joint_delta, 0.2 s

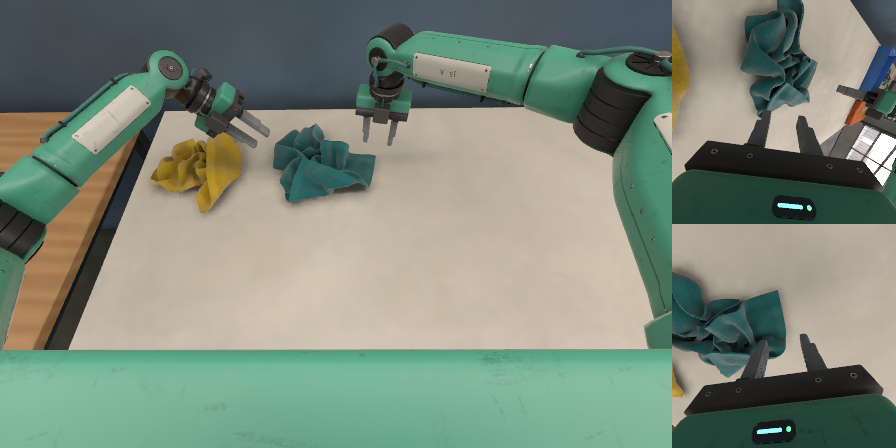R joints 85 19 -99 67 -90 78 -120, 710 -101 129, -1 0 -100, -20 -98 0, 46. L joints 57 38 -55 76 100 -75 26, 687 176 154, 1 -68 -73, 0 -73 68, 38. Torso joints 690. Base. Head 0 57. Camera 127 1 667, 54 0 -84, 0 -100 0

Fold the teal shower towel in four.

R479473498445496487474497 L496467500453513482423500 B500500500
